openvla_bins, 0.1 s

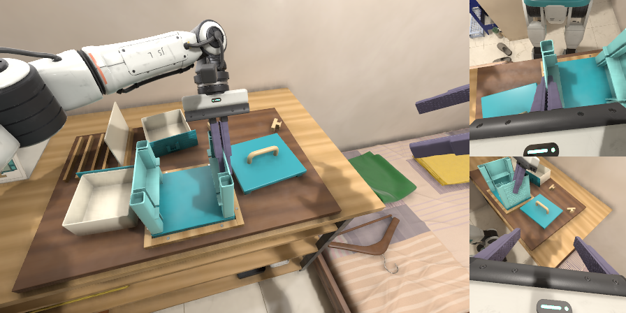R 323 -53 348, -58 18 79, 56 -61 56, 128. L -21 29 459, 13 95 28, -97 18 -16, 2. Base. Camera 487, 0 -68 -74

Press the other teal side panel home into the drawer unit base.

128 128 128 128 128 128 255 128 131 131 128 128 128 1 128 128 128
